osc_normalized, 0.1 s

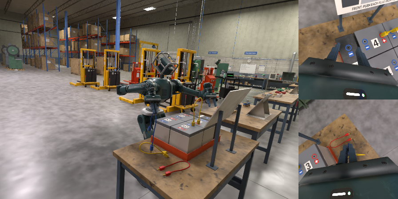R 474 -547 341, 61 -26 -75, -40 -92 0, 6. L 573 106 327, 54 -33 -77, -53 -85 -1, 50. Base. Camera 1212 -1338 665, -70 69 -22, 69 72 7

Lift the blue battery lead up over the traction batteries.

[0.000, -0.001, 0.044, 0.000, 0.000, 0.000, 0.99, 0.000, 0.000, 0.000, 0.000, 0.000, 0.000, 0.09, 0.000, 0.000, 0.000]
